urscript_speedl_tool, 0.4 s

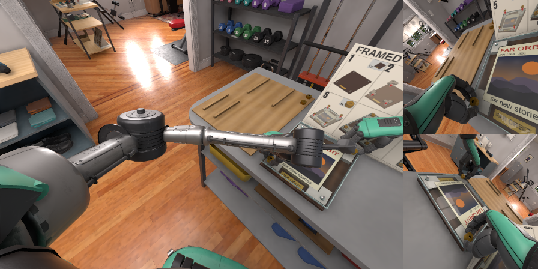R 475 453 311, 0 100 0, -91 0 41, 16, tips 15 30 124, 24 60 125, 6 62 125, -10 41 66, -22 39 59. L 202 453 288, 0 100 -1, 2 -1 -100, 16, tips 15 -30 124, 24 -62 126, 6 -60 125, -10 -40 66, -22 -39 59. Base. Head 19 42. Camera 1296, -3 75 66, 100 4 0

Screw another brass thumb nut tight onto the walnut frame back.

speedl(in_tool([0.002, -0.001, 0.001, 0.01, 0.01, 1.48]), a=5) # right
rq_move(255) # right
set_thumb([0.002, 0.012, -0.003]) # right
set_index([-0.001, -0.009, -0.002]) # right
set_middle([-0.002, -0.011, -0.004]) # right
set_ring([0.000, 0.000, -0.008]) # right
set_little([0.003, 0.003, -0.010]) # right
speedl(in_tool([-0.001, 0.002, 0.001, -0.02, 0.00, 1.49]), a=5) # left
rq_move(255) # left
set_thumb([0.003, -0.029, -0.010]) # left
set_index([-0.002, 0.017, -0.006]) # left
set_middle([0.000, 0.012, -0.004]) # left
set_ring([0.000, 0.000, -0.011]) # left
set_little([0.003, -0.001, -0.010]) # left
set_base([0.000, 0.000, 0.000])
set_head([0.00, 0.00])
